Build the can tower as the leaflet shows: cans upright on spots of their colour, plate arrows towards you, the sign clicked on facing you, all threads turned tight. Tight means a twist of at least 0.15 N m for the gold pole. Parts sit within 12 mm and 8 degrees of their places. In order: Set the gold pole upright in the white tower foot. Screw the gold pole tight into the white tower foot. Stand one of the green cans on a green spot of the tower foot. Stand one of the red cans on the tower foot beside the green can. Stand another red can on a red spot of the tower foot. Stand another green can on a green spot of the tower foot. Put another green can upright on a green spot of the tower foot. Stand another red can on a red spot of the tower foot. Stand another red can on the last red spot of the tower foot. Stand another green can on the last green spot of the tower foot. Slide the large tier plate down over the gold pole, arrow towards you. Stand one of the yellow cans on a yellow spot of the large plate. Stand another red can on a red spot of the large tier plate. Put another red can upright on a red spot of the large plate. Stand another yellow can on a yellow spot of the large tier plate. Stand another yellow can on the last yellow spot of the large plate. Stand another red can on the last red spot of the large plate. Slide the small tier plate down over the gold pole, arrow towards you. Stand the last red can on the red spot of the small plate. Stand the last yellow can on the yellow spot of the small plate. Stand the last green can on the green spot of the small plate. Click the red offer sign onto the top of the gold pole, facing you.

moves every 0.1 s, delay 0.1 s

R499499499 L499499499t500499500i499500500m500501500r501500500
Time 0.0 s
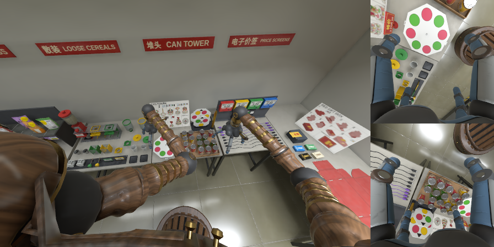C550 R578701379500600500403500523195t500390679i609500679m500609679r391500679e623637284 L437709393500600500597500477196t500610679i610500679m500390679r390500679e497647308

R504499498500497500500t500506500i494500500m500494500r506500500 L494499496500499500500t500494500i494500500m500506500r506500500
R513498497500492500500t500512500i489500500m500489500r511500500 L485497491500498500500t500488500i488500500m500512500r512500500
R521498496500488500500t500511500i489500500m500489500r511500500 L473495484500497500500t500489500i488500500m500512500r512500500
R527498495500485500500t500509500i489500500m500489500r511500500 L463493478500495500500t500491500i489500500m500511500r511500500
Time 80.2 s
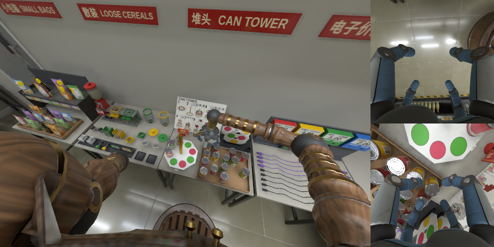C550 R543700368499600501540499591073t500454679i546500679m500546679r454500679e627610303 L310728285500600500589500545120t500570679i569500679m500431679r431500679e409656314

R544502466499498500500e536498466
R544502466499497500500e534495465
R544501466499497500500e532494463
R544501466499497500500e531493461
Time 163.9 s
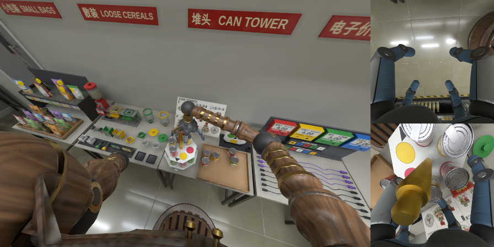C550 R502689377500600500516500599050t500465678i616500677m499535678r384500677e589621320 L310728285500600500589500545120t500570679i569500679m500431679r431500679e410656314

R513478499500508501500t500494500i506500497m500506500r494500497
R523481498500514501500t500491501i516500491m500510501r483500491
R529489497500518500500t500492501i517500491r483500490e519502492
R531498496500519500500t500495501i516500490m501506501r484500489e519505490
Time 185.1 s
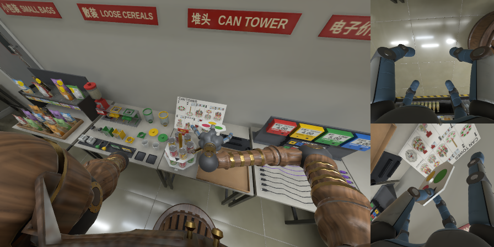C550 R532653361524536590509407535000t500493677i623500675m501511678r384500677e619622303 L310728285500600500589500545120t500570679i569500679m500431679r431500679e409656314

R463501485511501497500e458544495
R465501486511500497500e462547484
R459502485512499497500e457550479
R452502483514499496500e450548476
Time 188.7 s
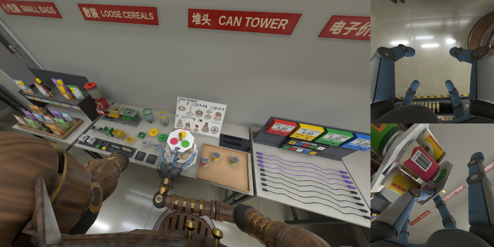C550 R484683345527488596499401488000t500493677i623500675m501511678r384500677e566675257 L310728285500600500589500545120t500570679i569500679m500431679r431500679e410656314

R501513499
R501510498
R501505498
hold
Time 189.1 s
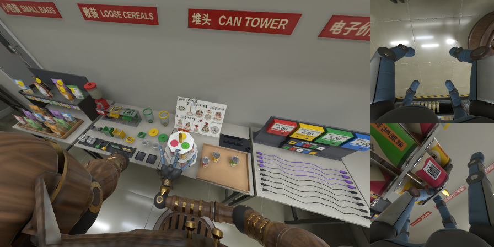C550 R484689346527488596499401488000t500494677i623500675m501511678r384500677e565675256 L310728285500600500589500545120t500570679i569500679m500431679r431500679e410656314

hold
hold
R500499499500500501500t500515490i503500498m499474483
Rt500501500i501500500m500499500
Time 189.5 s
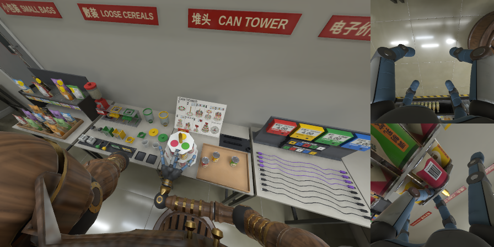C550 R484689346527489596500401489000t500493677i623500675m501511678r384500677e565675256 L310728285500600500589500545120t500570679i569500679m500431679r431500679e410656314

Rt500499500m500501500
Rt500499499m500501499
Rt500499499m500501499
R501499497t500497499m500502499r498500499
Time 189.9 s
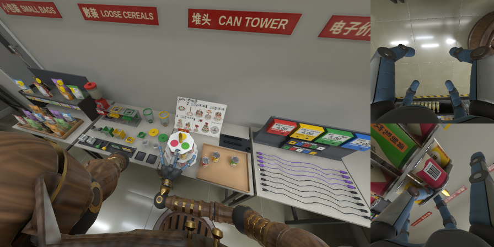C550 R484689346527489596500401489003t500491678i623500675m501513679r384500677e565675256 L310728285500600500589500545120t500570679i569500679m500431679r431500679e410656314

R499499490t500489501i512500492m500509500r486500493
R497499482t500482500m500514500r479500489
R495498477t500481501i516500488m500518501r483500490
R495495478499500499500t500482501i513500489m500519501r485500489
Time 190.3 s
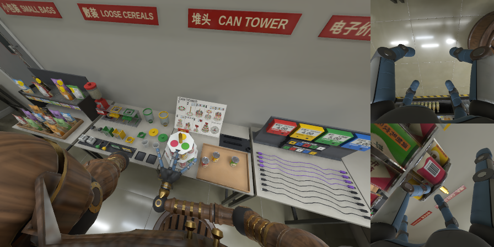C550 R482689339526489596500401489032t500474678i635500667m501525678r366500667e564675254 L310728285500600500589500545120t500570679i569500679m500431679r431500679e410656314

R499485485497499499500t500483501m500519501r490500492
R505474493494498500500t500485500i507500494m499515500r491500493
R515472499489496500500r495500496
R522477500486493500500
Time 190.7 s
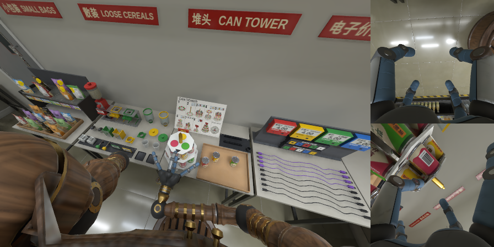C550 R483682335524496597499400496067t500456679i645500658m500543679r355500659e568675257 L311728285500600500589500545120t500570679i569500679m500431679r431500679e410656315

R526484501485491500500m500502500
R528490501484490500500
R528495501484490500500
R527497502484490499500
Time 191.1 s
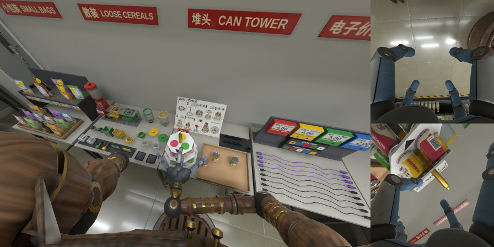C550 R495677336507523597497403523073t500454678i646500657m500546679r354500658e594664270 L310728285500600500589500545120t500570679i569500679m500431679r431500679e410656314

R526499503485490498500
R525500503485490498500
R524500502485489497500
R523500502485488496500
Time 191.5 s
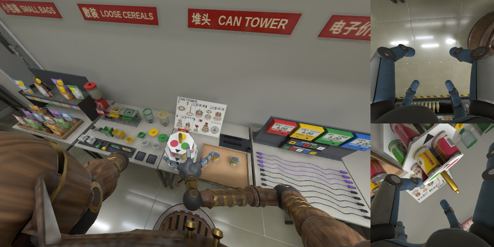C550 R505678337493544589488411543073t500454678i646500657m500546679r354500658e614653274 L310728285500600500589500545120t500570679i569500679m500431679r431500679e409656314

R521502503486488495500
R519503503487488494500
R518503503487488494500
R517504503487487494500
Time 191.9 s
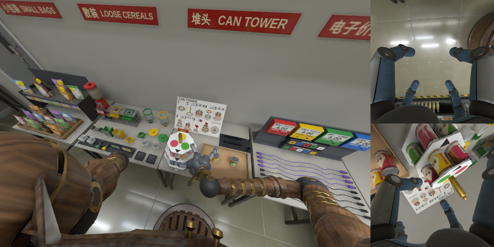C550 R512680338483560578473421555073t500454678i646500657m500546679r354500658e626642276 L310728285500600500589500545120t500570679i569500679m500431679r431500679e409656314

R516504503488487493500
R516504503489486492500e522454521
R514505503489486492500e518452523
R513505503489486492500e513452523
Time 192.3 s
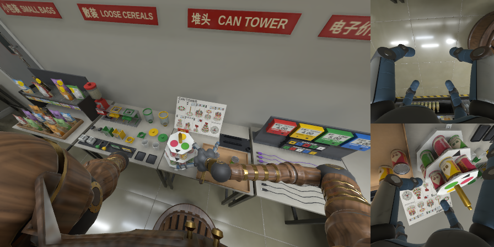C550 R518682339477575562453435560073t500454678i646500657m500546679r354500658e637624283 L310728285500600500589500545120t500570679i569500679m500431679r431500679e409656314

R512506503489486492500e508453524
R512506503489486492500e504453525
R511506503490486491500e499454527
R511506503491486491500e494455527
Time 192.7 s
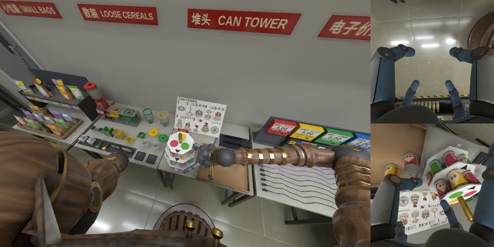C550 R524686340476588542431454556073t500454678i646500657m500546679r354500658e641599296 L310728285500600500589500545120t500570679i569500679m500431679r431500679e409656314

R510507503491486491500
R510507503491486491500
R509507503491485491500
R509507503491485491500
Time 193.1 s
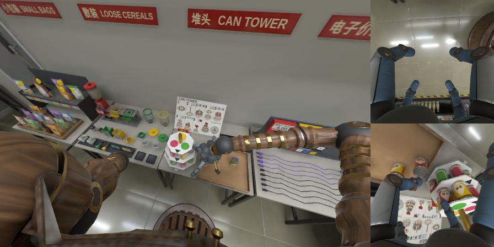C550 R528690341481595525415471544073t500454678i646500657m500546679r354500658e636582306 L310728285500600500589500545120t500570679i569500679m500431679r431500679e409656314

R508507503491486491500
R507508502492486491500
R507511502492485491500
R508514502492486491500
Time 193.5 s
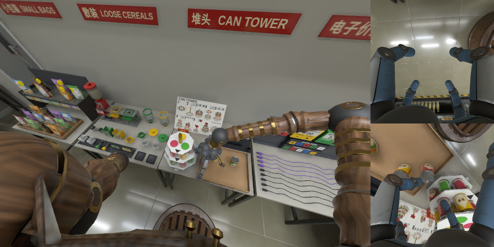C550 R531694342490599509404488526073t500454678i646500657m500546679r354500658e626572316 L310728285500600500589500545120t500570679i569500679m500431679r431500679e409656314

R507520502493487491500
R506525502494489493500e475506516
R504525500497494496500
R502521499
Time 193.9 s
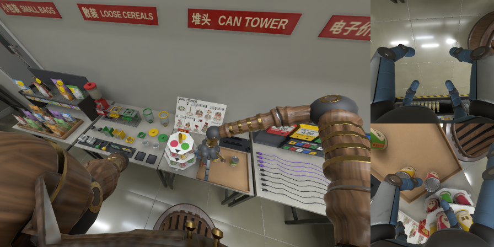C550 R534703343499600500401499511073t500454678i646500657m500546679r354500658e618573321 L310728285500600500589500545120t500570679i569500679m500431679r431500679e409656314

R501512498
R500503498500500500500
R500499498
hold
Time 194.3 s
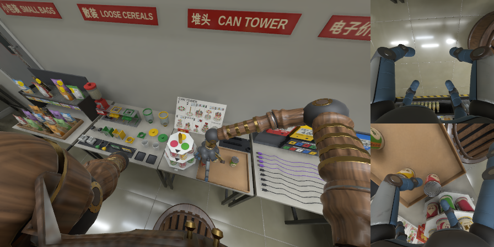C550 R534708342500600500401500511073t500454678i646500657m500546679r354500658e616577322 L310728285500600500589500545120t500570679i569500679m500431679r431500679e409656314

R501500499t500502500m500498500
R500506499t500507500m500492500
R500512498t500511500m500488500
R500515498t500511500m500488500
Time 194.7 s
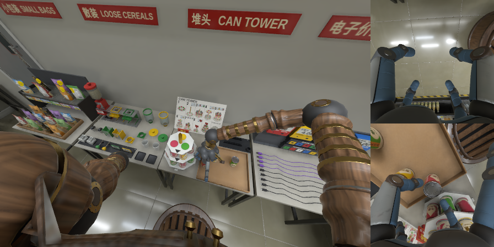C550 R534709342500600499401500511065t500458679i646500657m500542679r354500658e616578322 L310728285500600500589500545120t500570679i569500679m500431679r431500679e409656314

R501514499t500502500i499500501m500496499
R501508499t500508497i495500504m500487495r503500502e496504502
R501501498500501500500t500515493i493500506m500478489r506500505
R501499499t500520491i492500506m500472486r508500506
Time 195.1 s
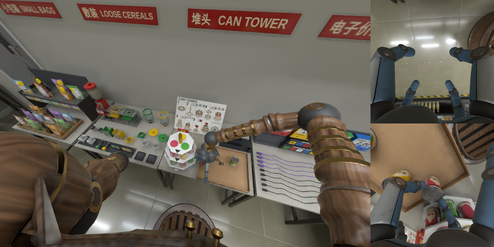C550 R534714342500600500401500511047t500466678i643500660m500533678r356500660e615581322 L310728285500600500589500545120t500570679i569500679m500431679r431500679e409656314

Ri492500506m500474487r508500506
Ri492500506r508500506
R501497499i492500505r508500505
R501488499i492500505r508500505
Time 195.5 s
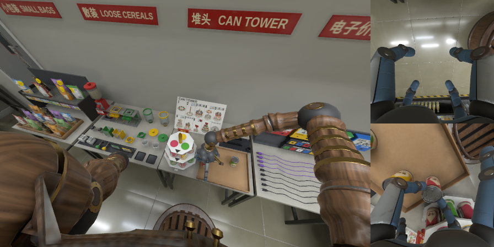C550 R534714342500600499401500512045t500467678i633500668m499532677r367500667e615581322 L310728285500600500589500545120t500570679i569500679m500431679r431500679e409656314

R500476498i492500505r508500505
R497463498501501500500i492500505r508500505
R493453498501503500500i491500505m501474487r508500505e502470501
R486450496500508500500i491500504r509500504e496468504
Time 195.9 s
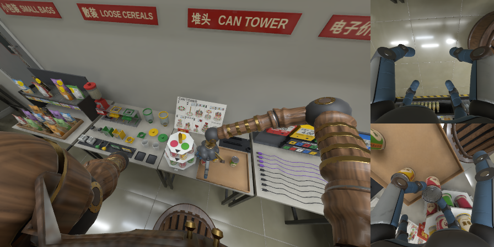C550 R533702342500600500401500513045t500467678i624500673m499532677r375500673e617575322 L310728285500600500589500545120t500570679i569500679m500431679r431500679e409656314

R479450494499512500500e492473505 Le500500501
R474452494499514500500i496500502r505500502e489478506
R471454495500515500500e483481508
R467456496500516500500e479481510
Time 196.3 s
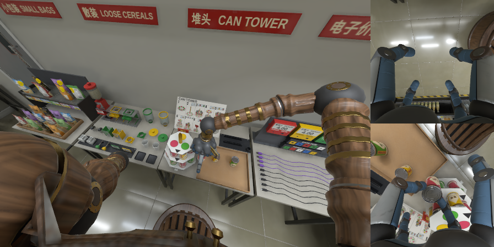C550 R521678340500600500406500534045t500467678i616500677m500532677r384500676e613560324 L310728285500600500589500545120t500570679i569500679m500431679r431500679e409656314

R464460499500516500500e473484512
R459468505500516500500e468490514
R454477510500517500500e461497516
R451485515500517500500e458501516
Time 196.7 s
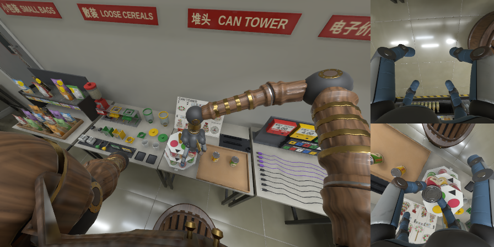C550 R503664342501600500418501557045t500467678i616500677m500532677r384500677e599555330 L310728285500600500589500545120t500570679i569500679m500431679r431500679e409656314

R451492518500516501500e455507515
R454498523500516501500e456511513
R459502527500517501500e459511510
R472507530501515501500
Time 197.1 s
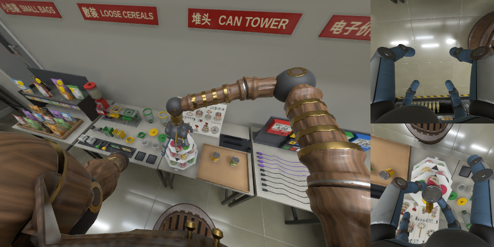C550 R485662351500600499433501574045t500467678i616500677m500532677r384500677e584557335 L310728285500600500589500545120t500570679i569500679m500431679r431500679e410656314

R485510530501513500500
R496512521501508500500
R501514508501503501500
R502509502502501501500
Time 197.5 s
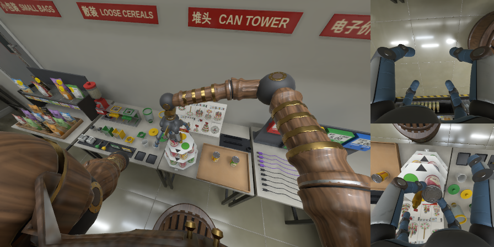C550 R478667362500600499446501584045t500467678i616500677m500532677r384500677e574563337 L310727284500600500589500545120t500570679i569500679m500431679r431500679e410656314

R502502499
hold
hold
R501501499500500500500t500514494m500481491
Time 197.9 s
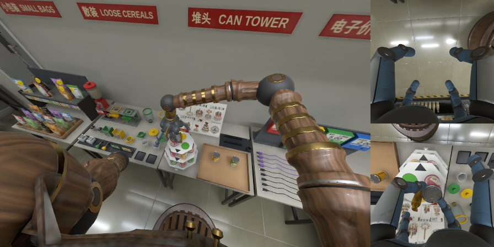C550 R478668362500600500446500584045t500467678i616500677m500532677r384500677e574563337 L310727285500600500589500545120t500570679i569500679m500431679r431500679e410656314

Rt500505498m500493497
Rt500499500m500501500
R502500499t500499500m500501500
R503493499t500498500m500502500
R505485500500499500500t500498500m500502500
R516483503t500494500i506500497m500506500r495500497
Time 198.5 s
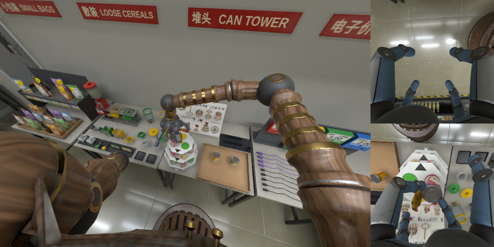C550 R479666362500600500446500584051t500464678i616500677m500534678r384500677e575562337 L310727285500600500589500545120t500570679i569500679m500431679r431500679e410656314

R529487507500498500500t500491500i516500491m500511500r484500492e522492496
R542494508500497500500i517500490m500510501r483500491e533494493
R550502505500497500500i516500490r480500487e540497490
R552511499500497500500t500498501i513500491m500503501r485500489e540503489
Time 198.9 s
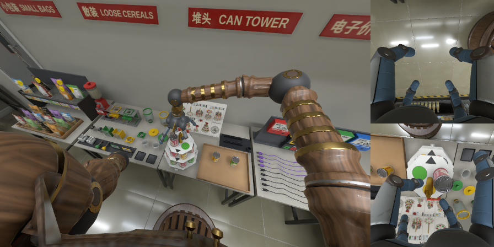C550 R493662365500600500443500582069t500455678i631500669m500544678r369500669e590559334 L310727285500600500589500545120t500570679i569500679m500431679r431500679e410656314

R550517493500497500500i511500492r488500491e538506488
R547523488i509500493e536509487
R546526487500499500500e534510486
R545528487r499500499e531511486
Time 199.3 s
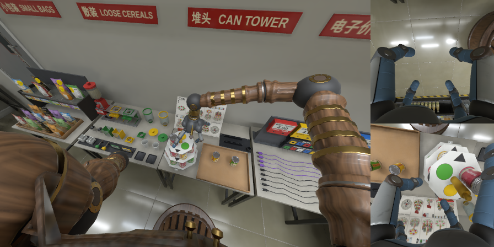C550 R514670362500600500441500580072t500454679i644500659m500546679r355500658e607561327 L310726284500600500589500545120t500570679i569500679m500431679r431500679e409656314

R544530487e528514486
R542532489500501500500i501500499e526516486
R540534489500502500500e525516485
R540534490500502500500
